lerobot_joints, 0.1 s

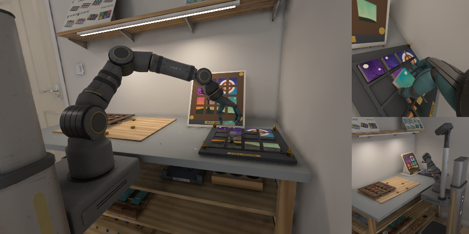R joints -2 41 -62 91 29 35 13, 421 -391 80, -1 1 -100, 27 -96 -1, 43, tips 13 11 104, 18 67 105, 3 67 105. Torso joints 436. Base. Camera -322 -447 273, 91 36 -22, 35 -93 -6
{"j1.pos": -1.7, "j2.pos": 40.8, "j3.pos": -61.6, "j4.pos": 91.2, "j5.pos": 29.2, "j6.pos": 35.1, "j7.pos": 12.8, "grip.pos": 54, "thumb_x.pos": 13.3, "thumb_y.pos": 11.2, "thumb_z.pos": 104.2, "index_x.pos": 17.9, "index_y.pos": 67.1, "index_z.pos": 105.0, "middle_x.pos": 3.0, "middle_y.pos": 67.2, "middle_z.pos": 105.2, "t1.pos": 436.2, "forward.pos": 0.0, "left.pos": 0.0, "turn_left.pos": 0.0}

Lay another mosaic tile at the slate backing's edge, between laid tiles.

{"j1.pos": 14.5, "j2.pos": 49.7, "j3.pos": -58.2, "j4.pos": 75.8, "j5.pos": 32.4, "j6.pos": 40.5, "j7.pos": 15.2, "grip.pos": 36, "thumb_x.pos": 13.9, "thumb_y.pos": 23.7, "thumb_z.pos": 102.4, "index_x.pos": 17.7, "index_y.pos": 60.0, "index_z.pos": 104.2, "middle_x.pos": 3.1, "middle_y.pos": 61.6, "middle_z.pos": 104.2, "t1.pos": 436.2, "forward.pos": 0.0, "left.pos": -0.1, "turn_left.pos": 0.0}
